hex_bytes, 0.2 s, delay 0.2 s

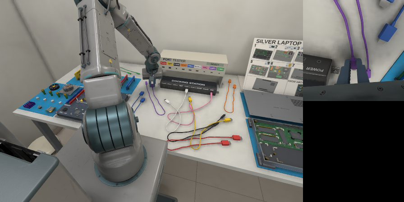R -10 523 778, -2 97 26, -100 0 -6, 12. Base. Camera 550, -2 64 77, 100 3 0

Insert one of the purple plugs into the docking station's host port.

93459577C83E7F98D4FFF800800800
